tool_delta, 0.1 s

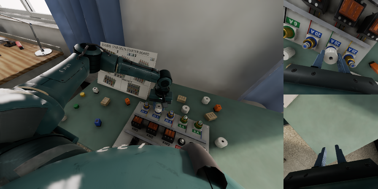R 521 377 -24, -1 100 0, 71 0 71, 29. L 97 490 355, 1 100 0, -98 1 21, 39. Base. Head 25 47. Camera 548, 0 73 68, 100 0 0

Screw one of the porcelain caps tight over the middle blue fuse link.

R500500500 L501501501500498560490 B500500500
